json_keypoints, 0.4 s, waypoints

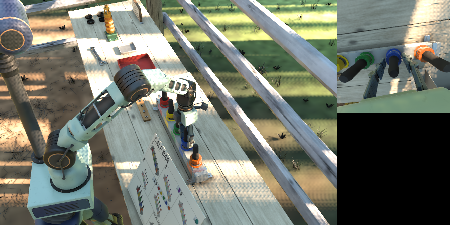R 510 188 106, 0 0 -100, 27 -96 0, 58. Base. Camera 272 -948 1268, 11 75 -65, 98 -19 -5
{"arm": {"points": [510.5, 188.4, 226.1, 499.8, 225.6, 106.0, 521.0, 150.8, 106.1]}, "base": [0.0, 0.0, 0.000]}

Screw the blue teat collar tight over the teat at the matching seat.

{"arm": {"points": [509.5, 188.2, 226.3, 492.8, 213.8, 106.3, 526.1, 162.2, 106.3]}, "base": [0.0, 0.1, 0.000]}
